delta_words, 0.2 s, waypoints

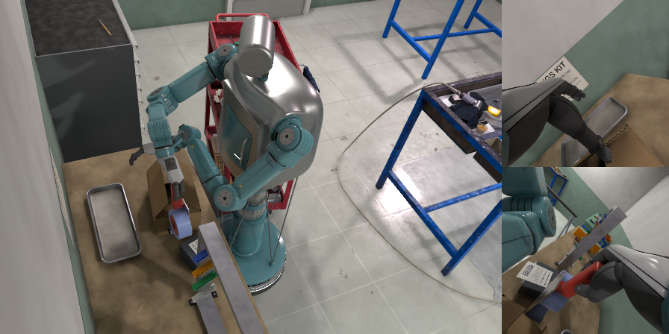R -122 1213 968, 5 99 -11, 40 -12 -91, 16, tips 14 32 124, 22 62 126, 5 63 125. L -258 1307 1183, -30 95 1, 93 29 22, 96, tips 16 19 120, 21 -104 125, 4 -106 125. Base. Camera 1526, 8 73 67, 99 -11 0

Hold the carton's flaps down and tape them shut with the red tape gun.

R up 2 away 1 tipaway 0 close 14t508535483i498473487m500487494 L right 31 up 11 away 10 ccw 1 tipright 2t500494502i500498500m500500501 B500500500
